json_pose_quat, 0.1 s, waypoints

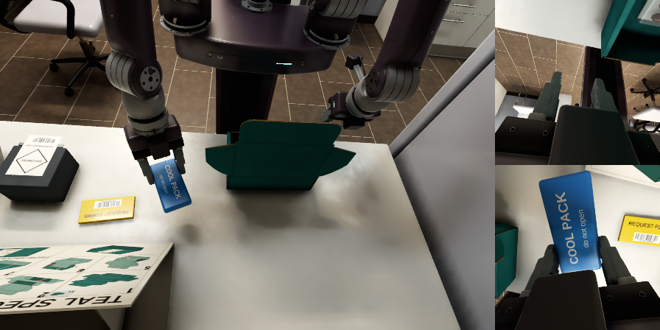R 442 -198 118, 20 9 -98, 44 -90 1, 58. L 288 202 154, -46 0 -89, 1 -100 -1, 44. Base. Camera 744 -71 607, -56 9 -83, 1 99 10
{"right": {"position": [0.442, -0.198, 0.118], "rotation": [0.020, -0.969, -0.223, -0.106], "gripper": 0.058}, "left": {"position": [0.288, 0.202, 0.154], "rotation": [0.002, -0.972, -0.004, 0.236], "gripper": 0.044}, "base": [0.000, 0.000, 0.000]}

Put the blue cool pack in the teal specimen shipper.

{"right": {"position": [0.372, -0.228, 0.128], "rotation": [0.035, -0.923, -0.370, -0.098], "gripper": 0.053}, "left": {"rotation": [0.003, -0.972, -0.004, 0.236]}}
